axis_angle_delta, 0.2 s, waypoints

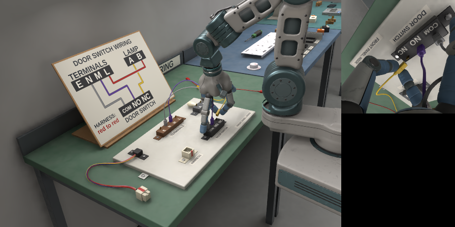R 436 65 67, 4 -24 -97, 99 17 0, 5, tips 0 -11 157, 112 0 147, 0 13 157, -112 0 147. Base. Camera -187 862 601, 65 -60 -47, -70 -71 -8

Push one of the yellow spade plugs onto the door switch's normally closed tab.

position: 0.0 0.0 0.0; rotation: -0.96 0.18 -0.19 0.1; gripper: 0.0; thumb: 0.0 0.1 0.0; index: 0.0 0.0 0.0; middle: 0.0 -0.3 -0.1; ring: 0.0 0.0 0.0
base: 0.0 0.0 0.0
